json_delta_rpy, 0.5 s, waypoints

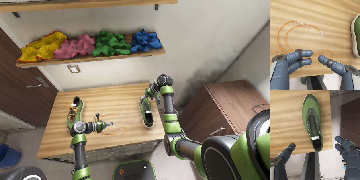R 514 -181 1098, -7 2 -100, -10 -99 -2, 107, tips 0 -63 146, 12 62 147, -12 62 147. L 428 155 1011, 37 -21 -90, -6 -98 20, 13, tips 0 16 130, 12 -14 131, -12 -15 131. Base. Camera 105 -11 1832, 59 -9 -80, -15 -99 0

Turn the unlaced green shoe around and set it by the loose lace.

{"right": {"position": {"x": 17.6, "y": 6.9, "z": -13.3}, "rotation": {"roll": -0.7, "pitch": 4.1, "yaw": -0.1}, "grip": 0.86, "thumb": {"thumb_x": 0.0, "thumb_y": -0.2, "thumb_z": 0.0}, "index": {"index_x": 0.0, "index_y": 0.4, "index_z": -0.1}, "middle": {"middle_x": 0.0, "middle_y": 0.3, "middle_z": 0.3}}, "left": {"position": {"x": 22.5, "y": 86.4, "z": 29.7}, "rotation": {"roll": 6.8, "pitch": -19.2, "yaw": -21.9}, "thumb": {"thumb_x": 0.0, "thumb_y": 0.1, "thumb_z": 0.1}, "index": {"index_x": 0.0, "index_y": 0.2, "index_z": -0.5}, "middle": {"middle_x": 0.0, "middle_y": -0.1, "middle_z": -0.1}}, "base": {"forward": -0.2, "left": 0.0, "turn_left": 0.0}}
